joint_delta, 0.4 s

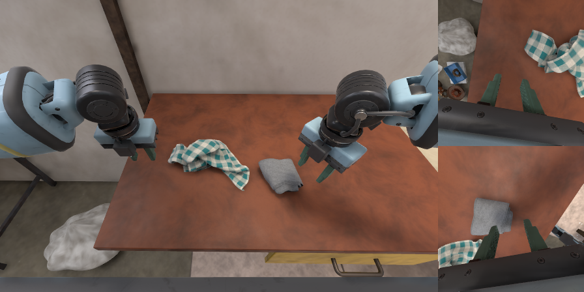R joints 129 50 -112 118 -87 76 -58, 437 -228 943, 1 0 -100, -83 -56 -1, 46. L joints 102 45 -79 116 75 -93 70, 474 193 949, 16 1 -99, 2 -100 -1, 36. Torso joints 436. Base. Head 0 50. Camera 176 0 1342, 64 0 -77, 0 -100 0

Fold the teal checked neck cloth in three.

R462341499455474451789500 L487436478411412555473500 B500500500
